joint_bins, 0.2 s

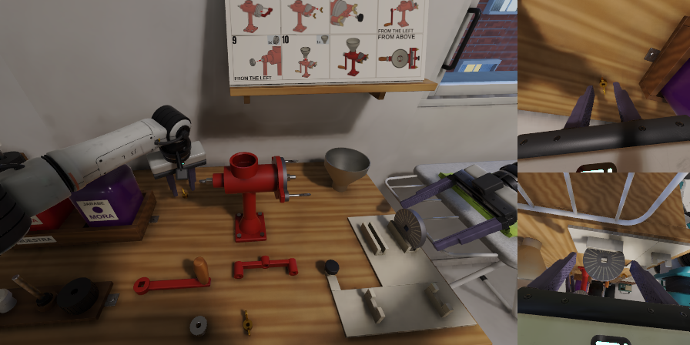R joints 87 66 -109 49 -28 93 -114, 462 -423 62, 1 79 -61, -100 2 0, 110. L joints 82 15 -84 54 -117 81 65, 677 165 30, 31 15 -94, -42 91 0, 40. Torso joints 355. Base. Head -6 38. Camera 156 -9 479, 79 -8 -61, -10 -100 0

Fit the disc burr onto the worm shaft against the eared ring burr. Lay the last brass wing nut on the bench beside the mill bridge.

122 128 129 136 129 118 128 219 123 125 127 117 127 119 124 79 128 128 128 128 128 128
